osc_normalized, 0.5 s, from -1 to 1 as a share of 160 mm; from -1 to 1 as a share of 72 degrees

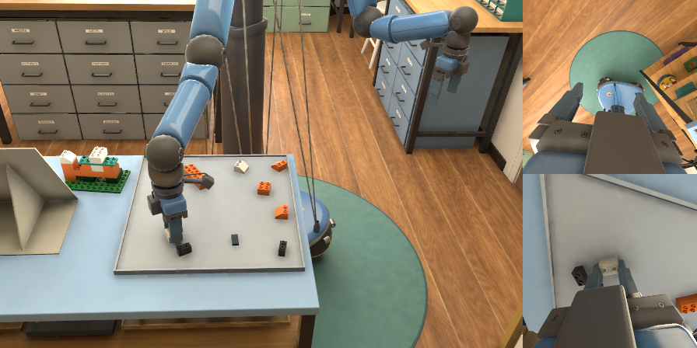R 407 -664 887, 0 0 -100, -96 27 0, 30. L 551 217 1007, 0 0 -100, 0 -100 0, 94. Base. Camera 1158 -1092 1698, -58 55 -60, 67 74 2

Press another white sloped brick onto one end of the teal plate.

[-0.007, -0.002, 0.119, 0.000, 0.000, 0.000, 0.56, 0.000, 0.000, 0.000, 0.000, 0.000, 0.000, -1.00, 0.000, 0.000, 0.000]
